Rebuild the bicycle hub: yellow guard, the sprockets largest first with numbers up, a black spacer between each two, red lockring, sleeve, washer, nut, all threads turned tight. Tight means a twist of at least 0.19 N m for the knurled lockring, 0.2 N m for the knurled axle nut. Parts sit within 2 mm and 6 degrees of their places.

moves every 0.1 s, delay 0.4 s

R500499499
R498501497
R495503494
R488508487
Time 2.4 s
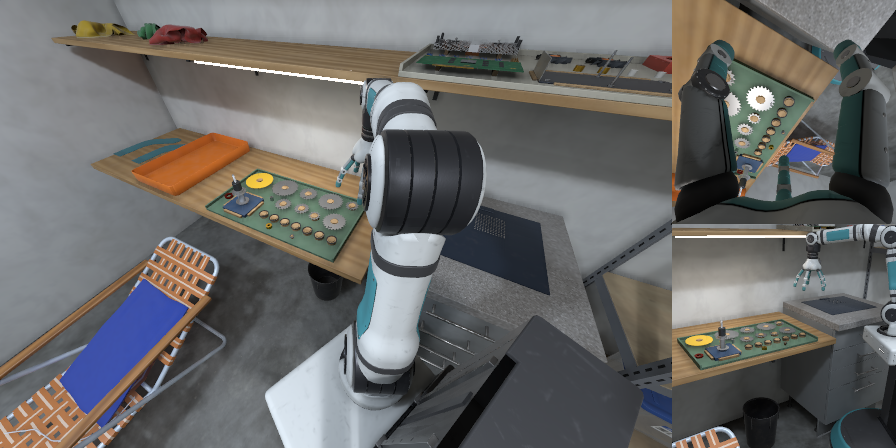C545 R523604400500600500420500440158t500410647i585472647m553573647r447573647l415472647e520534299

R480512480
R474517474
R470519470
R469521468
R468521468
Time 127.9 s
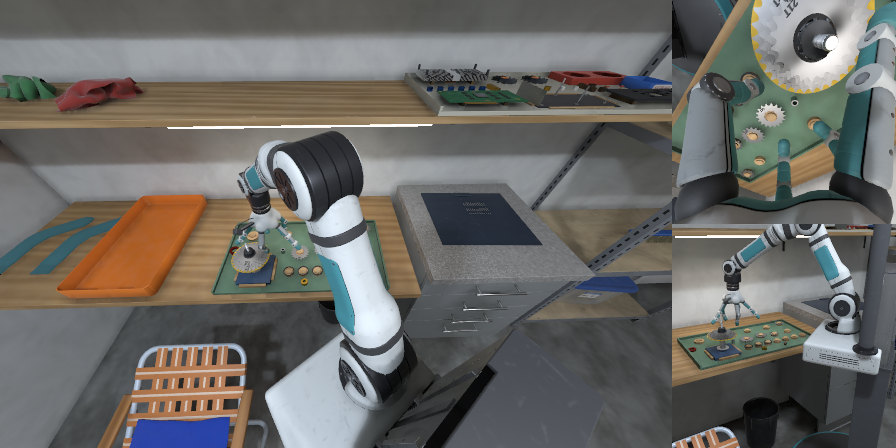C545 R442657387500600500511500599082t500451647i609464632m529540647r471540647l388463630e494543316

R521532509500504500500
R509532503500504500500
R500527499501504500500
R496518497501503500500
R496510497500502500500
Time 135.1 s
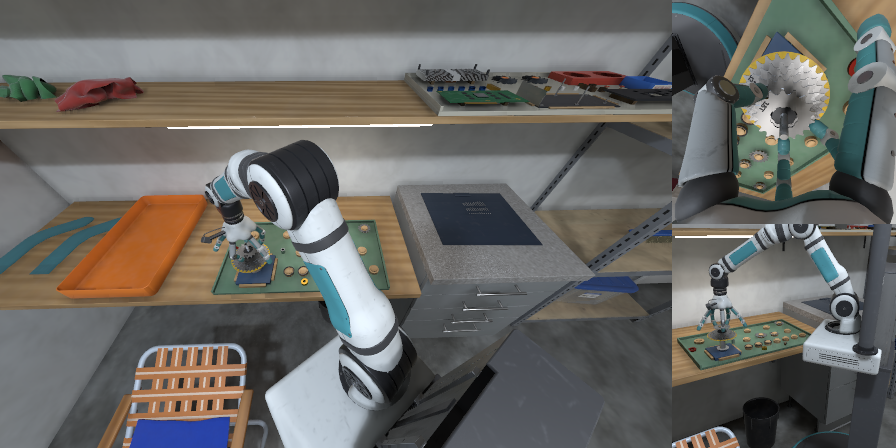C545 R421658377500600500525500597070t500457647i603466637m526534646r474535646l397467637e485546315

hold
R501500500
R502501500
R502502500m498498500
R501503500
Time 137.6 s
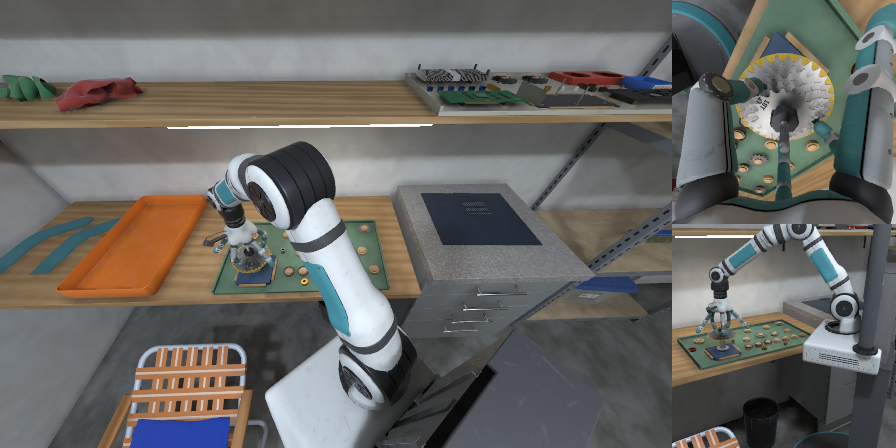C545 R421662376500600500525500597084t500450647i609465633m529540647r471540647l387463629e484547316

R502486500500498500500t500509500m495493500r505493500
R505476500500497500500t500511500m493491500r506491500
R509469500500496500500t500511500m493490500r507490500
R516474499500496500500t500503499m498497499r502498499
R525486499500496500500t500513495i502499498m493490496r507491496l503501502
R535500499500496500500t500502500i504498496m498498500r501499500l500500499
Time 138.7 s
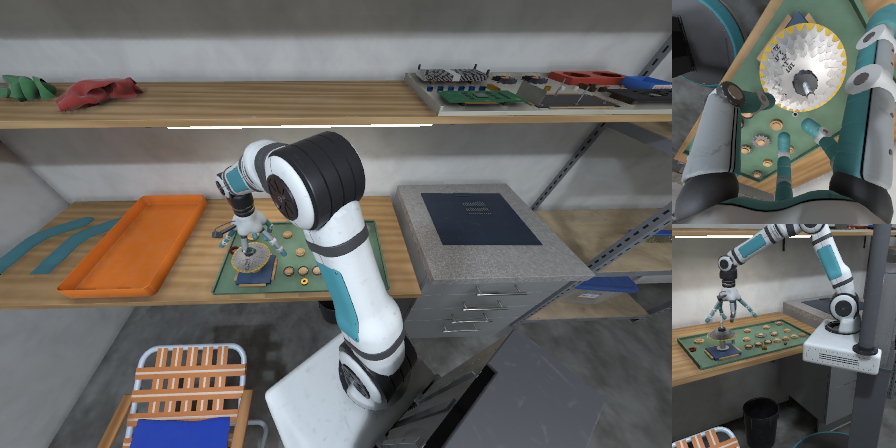C545 R436652376500600500515500599051t500467646i610464632m519527646r480528646l388464630e496540310

R547524498500496500500t500493503i504499496m504505502r497504502l499499499
R547524498500496500500r498503502l498499498
R545524498500496500500
R541523498500496499500m501502501l498500498
R533523498501496499500
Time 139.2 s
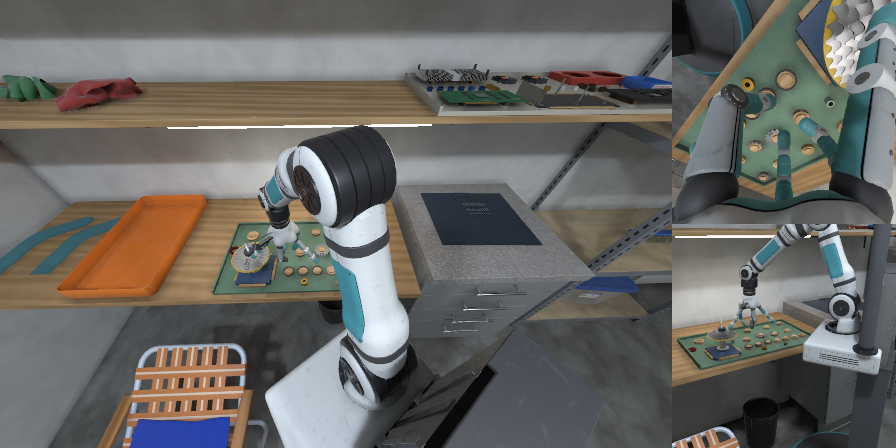C545 R458663375500600500508500600041t500472645i609464632m517522645r483523645l390464631e502538308

R523521499501496500500
R513516499500497500500
R506510499500498499500
R502505500
R501501500
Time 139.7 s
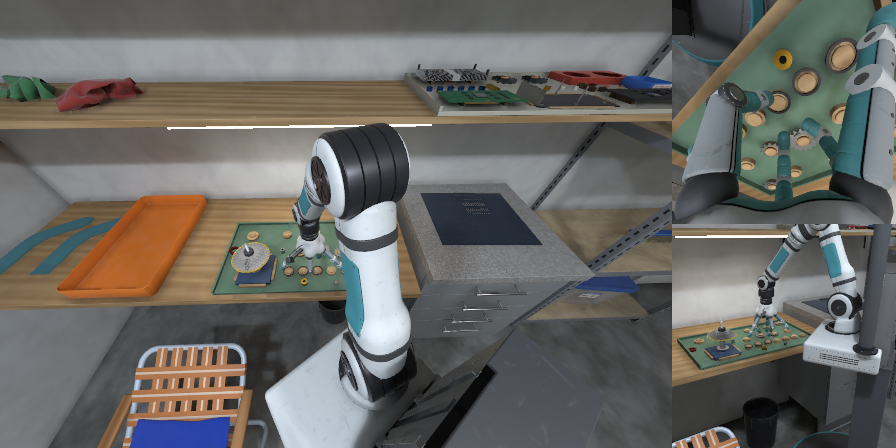C545 R479676375500600500500500600049t500467646i609465632m519527647r481526647l387464629e506538311

hold
hold
R501503499
R501508499
R501513500
R500515500
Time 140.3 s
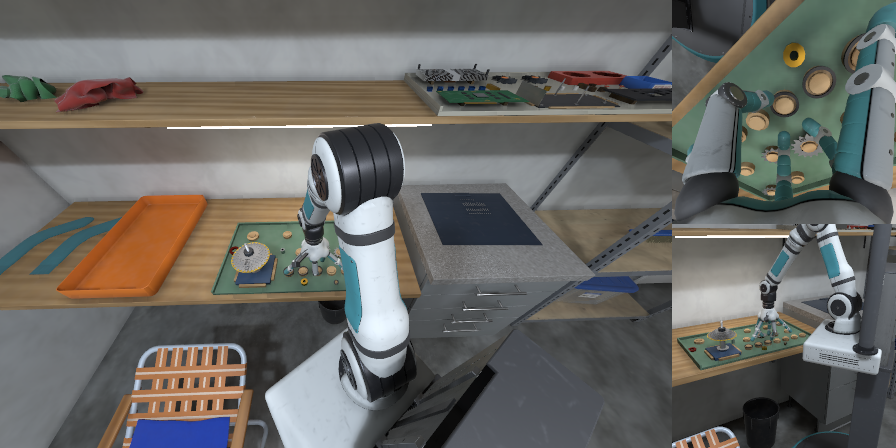C545 R481680375500600500498500600050t500467646i609465632m519527647r481526647l387464629e506539315

R500512500
R501508499
hold
hold
hold
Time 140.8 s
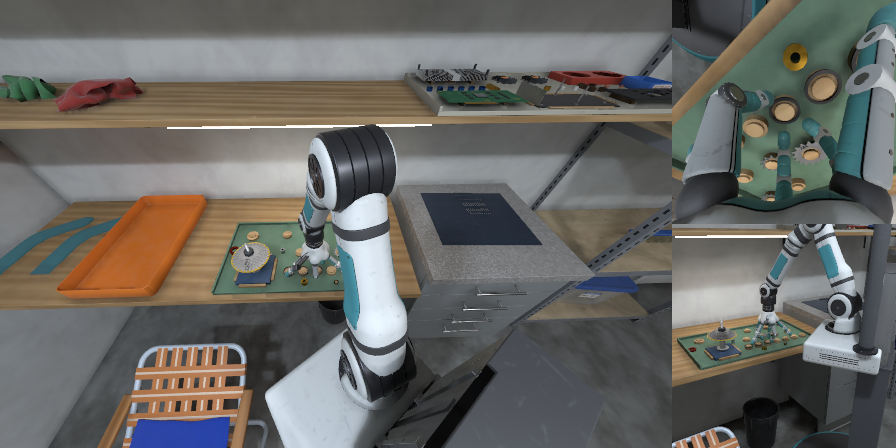C545 R481685375501600500498500600050t500467646i609465632m519527647r481527647l387464629e504541319

Rt500501500m499499500r501498500
Rt500505500m497496500r503496500
Rt500508500m495493500r503495500
Rt500505500m497496500r503495500
Rm497496500r503495500
Rt500502499m498498499r502498499l501500501
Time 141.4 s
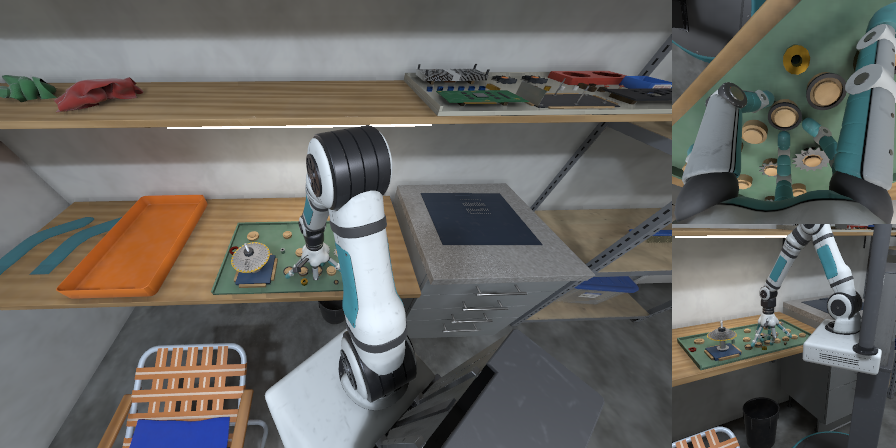C545 R481688375501600500498500600049t500468646i609465632m519526647r481526647l387464629e504542320

Rt500505498i501499499m497496498r503497498l505501504
Rt500505498i499500501m498497498r502498498l506502505
Rl506502505
R501498500i498501501l505502504
R501497500i498501501l505501504
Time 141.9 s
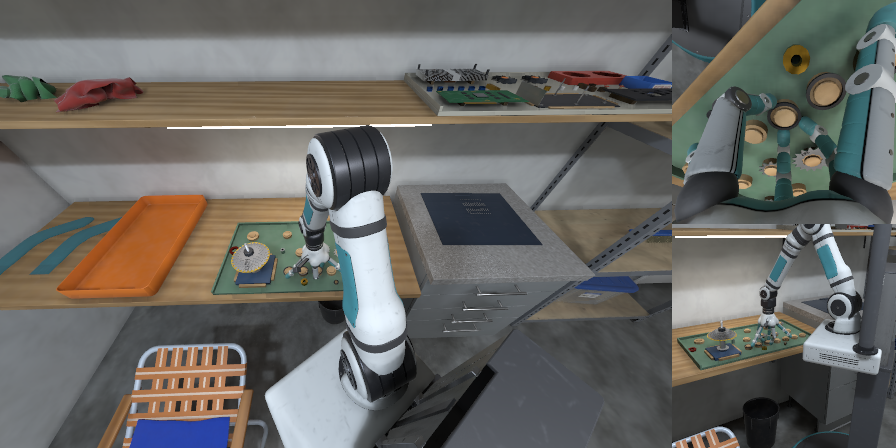C545 R481687375501600500498500600039t500472647i609465632m516522647r484522647l387464629e504542320

R500494500
R500492499i495501503l503501503
R501489499
R501486500
R501487500l499500499
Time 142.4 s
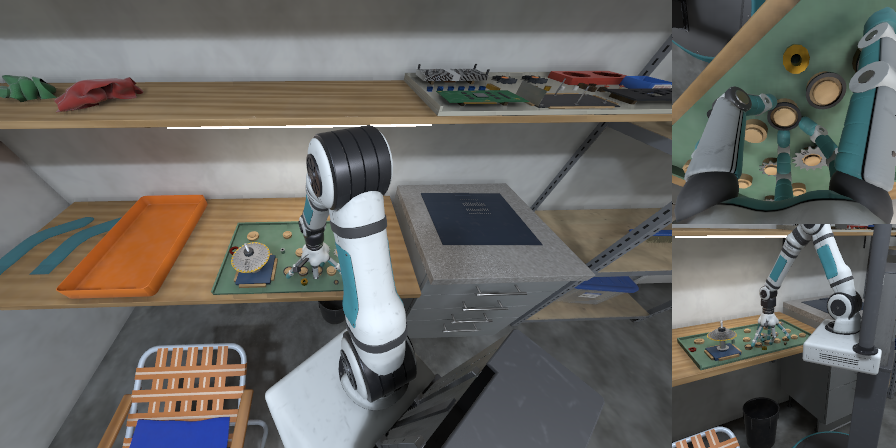C545 R481687375501600500498500600039t500472647i606466635m516522647r484522647l395466635e504542320

R501490500l497499497
R501494499
Rm499497499l501500500
hold
hold
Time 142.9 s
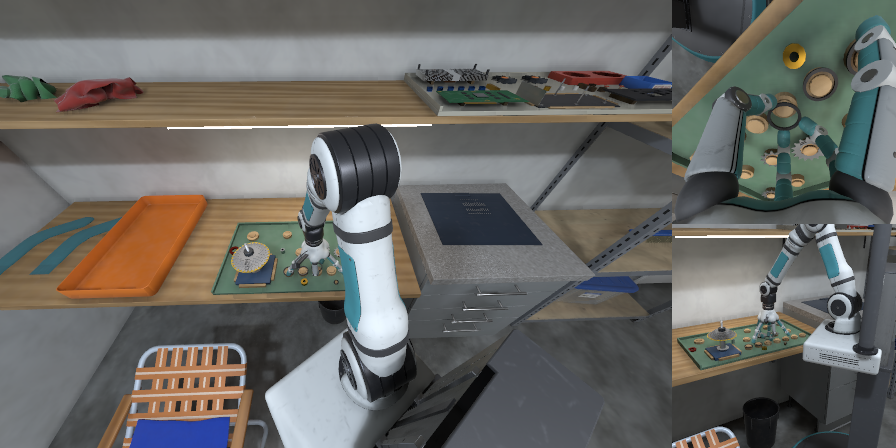C545 R481682375500600500498500600039t500472647i602466637m516523647r484522647l397467638e506540316

R501499500
R501498500
R499493500
R495487500
R486479500
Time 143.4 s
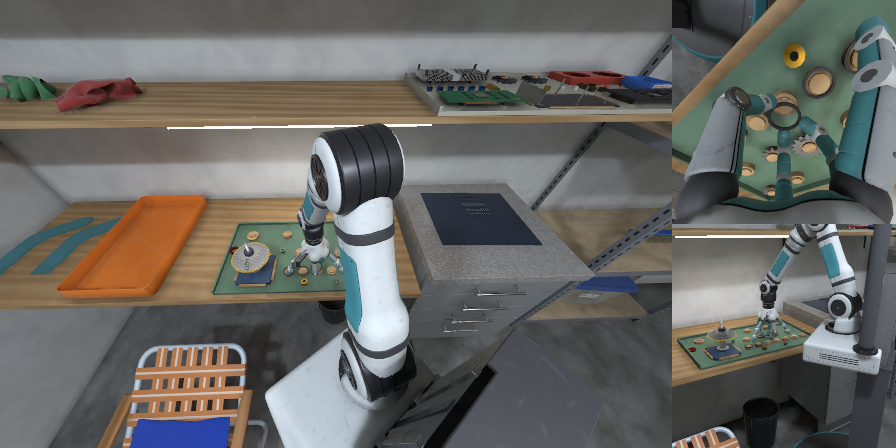C545 R481680375501600500498500600039t500472647i602467637m517522647r484522647l397467637e506539315

R475473500
R465470500
R459470501
R457471501i499501501m498497498l501501501
R456471502t500505498i498501502m497496498l502501502
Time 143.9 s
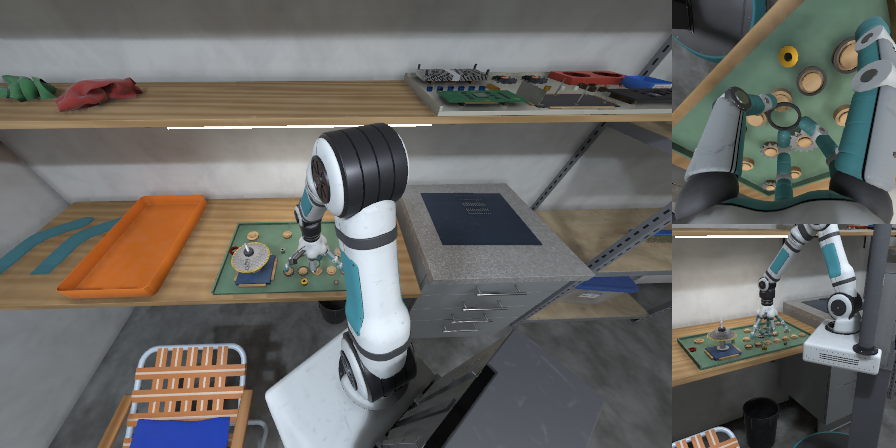C545 R476674375501600500498500600039t500472647i602467637m517522647r484522647l397467637e506538310

R456471502r502497499l503501502
R456472501i497501502l503501502
R456473501l503501502
R456474501
R458480501
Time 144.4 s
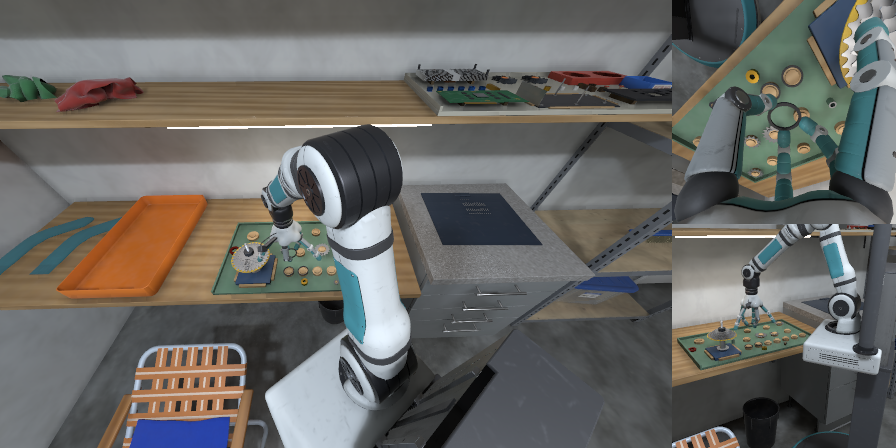C545 R454658376501600500498500600039t500473647i601467638m517522647r484522647l398467638e501538307

R462487501500499501500
R470500501
R478513501
R487523500
R495526500
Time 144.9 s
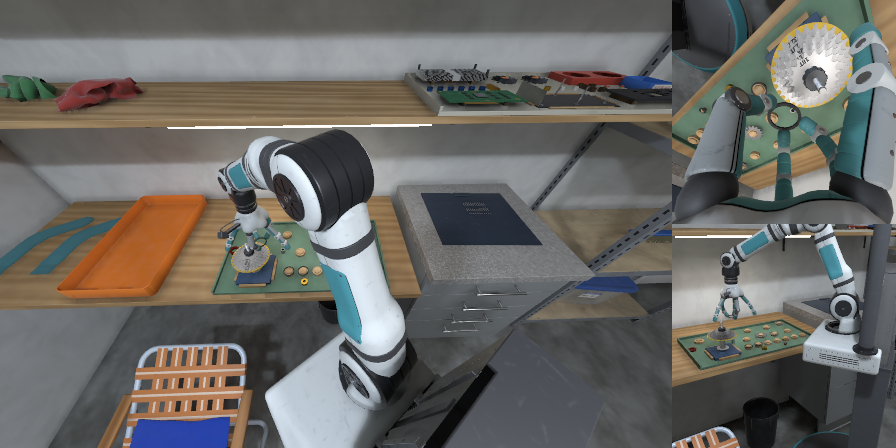C545 R432646376501600500498500600039t500473647i598468640m517522647r484522647l402468640e495540309

R500520500
R501513500
hold
hold
hold
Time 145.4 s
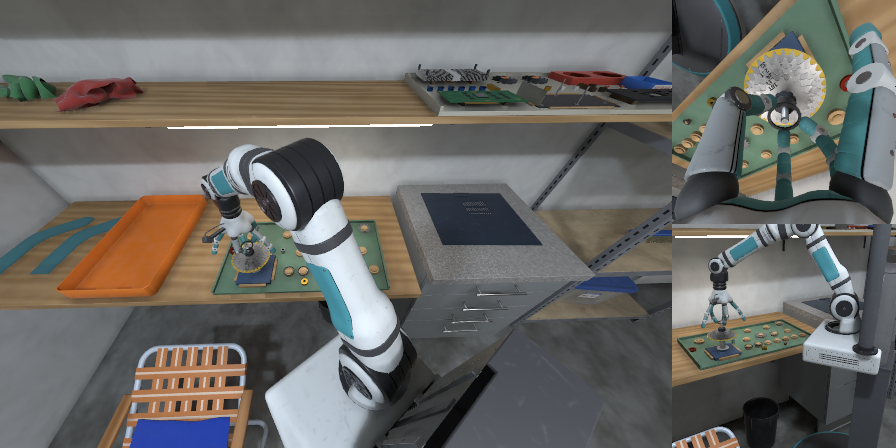C545 R421653377501600500497500600039t500473647i598468640m517522647r484522647l402468640e487545314

hold
R501501500
R501502500
R502502500
R502502499
R501502499
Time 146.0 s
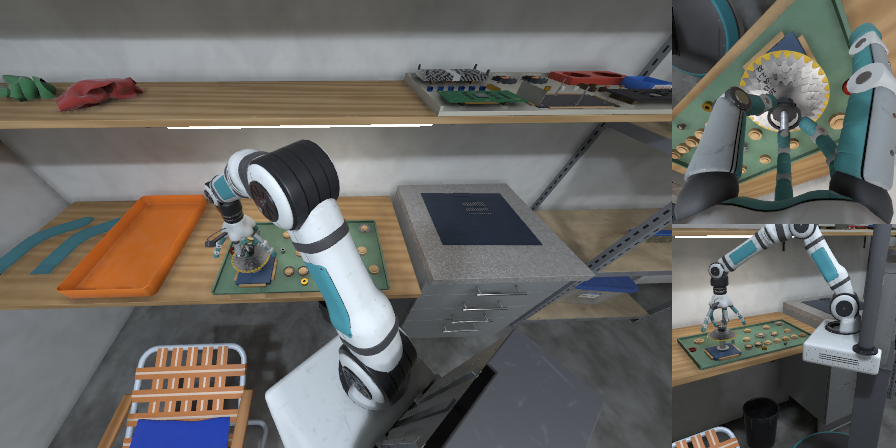C545 R421657377500600500497500600039t500473647i598468640m517522647r484522647l402468640e486546315

R501502500
R501503500i499500501m498497499r501496498l501500500
R502503500
R502503500
R502502500t500504498r501498499
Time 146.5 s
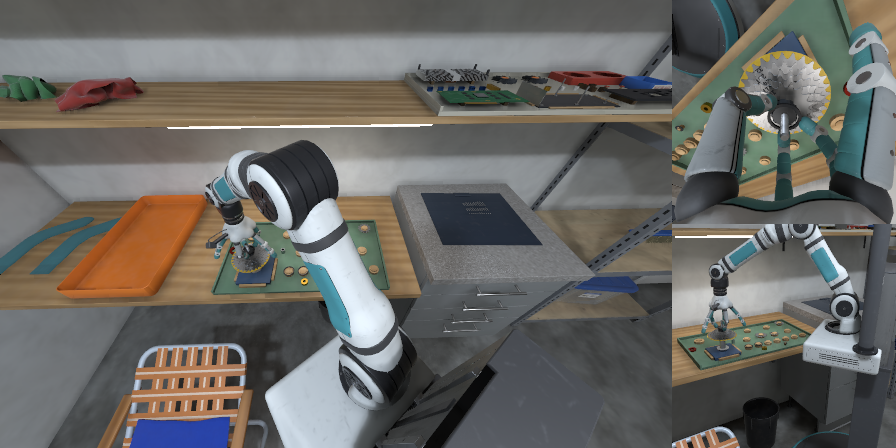C545 R421658377500600500497500600039t500473647i598468640m517522647r484522647l402468640e485546315

R501502500t500501500m499499500r501500500
Rt500499500i501500499m500501500r500501500
Rm501501500
Rt500499500r499501500
Rt500499500m501502500r499502500
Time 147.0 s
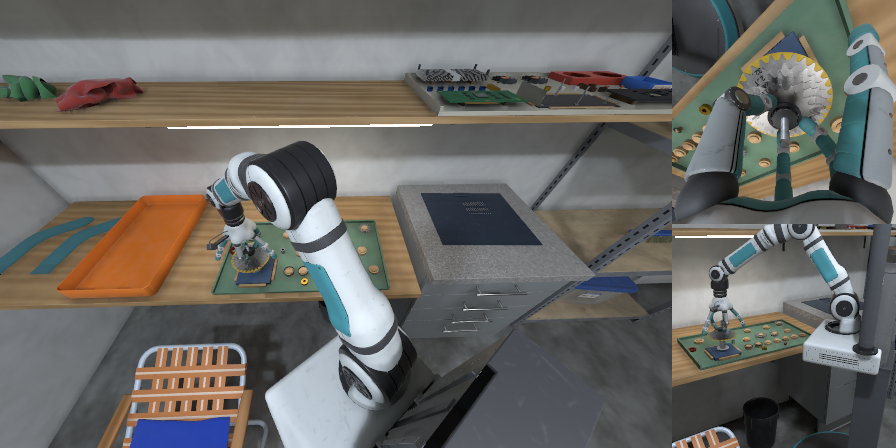C545 R421660377500600500497500600039t500473647i597468641m517522647r483521646l403468641e485546316

Rt500497500m503504500r497503500
Rt500493500i505498497m505506500r495506500l495498497
Rt500492500i509497494m505507501r495507501l491497494
Ri510497493m504506501r496507501l490497493
Rt500495501i509497493m503505501l491497493
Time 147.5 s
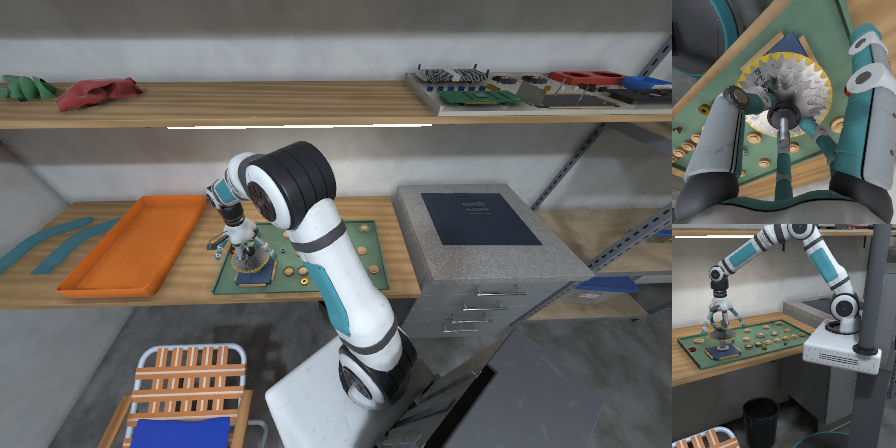C545 R421660377500600500497500600041t500471647i598468640m517523646r483523646l403468641e485547316

Rt500498501i507498494m501502501r499502501l492497493
Rt500502500i503499497m499499500r502498500l495498496
Rt500504499i498501501m497496499r503496499l502501502
Ri496501503l505502504
R502500500t500503499i500500501
